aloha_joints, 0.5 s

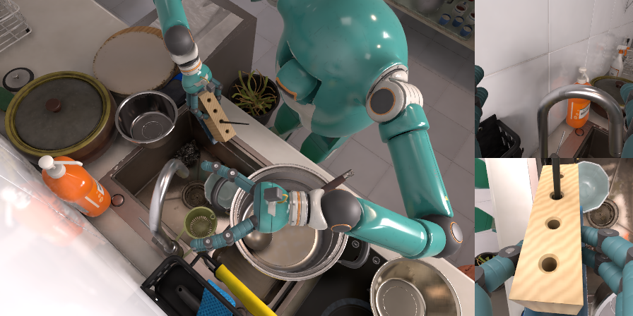R joints 83 58 -53 115 104 -85 62, 388 -76 377, -15 34 -93, 97 23 -7, 38, tips 0 -26 145, 12 29 146, -12 29 147. L joints 47 78 -1 112 -96 35 -84, 577 260 651, 82 -57 -7, -57 -82 -3, 126, tips 0 75 145, 12 -74 147, -12 -74 147. Torso joints 458. Base. Camera 640 433 1228, -25 -34 -91, -85 52 4
[0.813, 1.369, -0.014, 1.959, -1.670, 0.606, -1.466, 1.00, 0.000, 0.075, 0.145, 0.012, -0.074, 0.147, -0.012, -0.074, 0.147, 1.454, 1.015, -0.920, 2.003, 1.818, -1.481, 1.079, 0.30, 0.000, -0.026, 0.145, 0.012, 0.029, 0.146, -0.012, 0.029, 0.147, 0.458, 0.000, 0.000, 0.000]

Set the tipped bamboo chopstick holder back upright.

[0.814, 1.372, -0.011, 1.960, -1.670, 0.608, -1.463, 1.00, 0.000, 0.075, 0.145, 0.012, -0.074, 0.147, -0.012, -0.074, 0.147, 1.183, 1.179, -0.761, 2.088, 2.031, -1.324, 0.792, 0.18, 0.000, 0.004, 0.131, 0.012, 0.002, 0.136, -0.012, 0.002, 0.138, 0.458, 0.000, 0.000, 0.000]
